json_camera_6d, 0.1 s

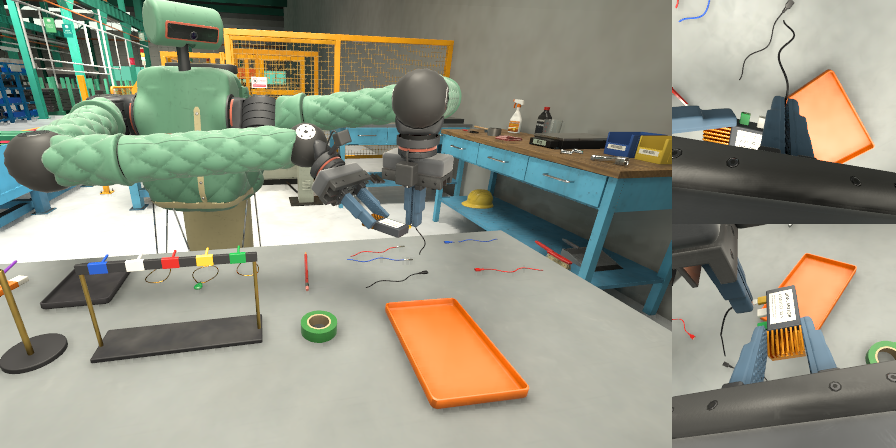R 73 -12 639, 64 71 -30, -64 27 -72, 34. L 143 -10 636, 5 89 44, 77 24 -58, 2. Camera 1209, 2 -93 -37
{"right": {"position": [0.073, -0.012, 0.639], "rotation": [0.429, -0.651, -0.627, -0.637, 0.274, -0.720], "gripper": 0.034}, "left": {"position": [0.143, -0.010, 0.636], "rotation": [0.631, -0.374, 0.680, 0.774, 0.245, -0.584], "gripper": 0.002}}

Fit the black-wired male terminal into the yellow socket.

{"right": {"position": [0.078, -0.015, 0.645], "rotation": [0.435, -0.658, -0.615, -0.599, 0.298, -0.743], "gripper": 0.024}, "left": {"position": [0.139, -0.011, 0.632], "rotation": [0.605, -0.365, 0.708, 0.795, 0.238, -0.557], "gripper": 0.000}}
